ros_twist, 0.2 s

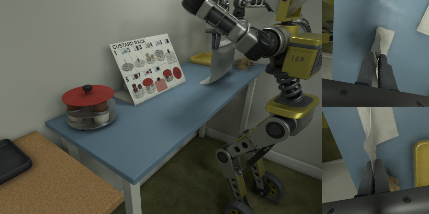R 379 -177 216, 0 0 -100, 98 18 0, 2. L 331 93 215, 0 0 -100, 98 18 0, 10. Base. Camera -344 1077 463, 66 -59 -46, -66 -75 0

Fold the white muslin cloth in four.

right_twist: {linear: {x: -0.047, y: -0.011, z: -0.043}, angular: {x: 0.00, y: 0.00, z: 0.00}}
right_gripper: {position: 0.000}
left_twist: {linear: {x: -0.047, y: -0.008, z: -0.040}, angular: {x: 0.00, y: 0.00, z: 0.00}}
left_gripper: {position: 0.005}
cmd_vel: {linear: {x: 0.000, y: 0.000}, angular: {z: 0.00}}
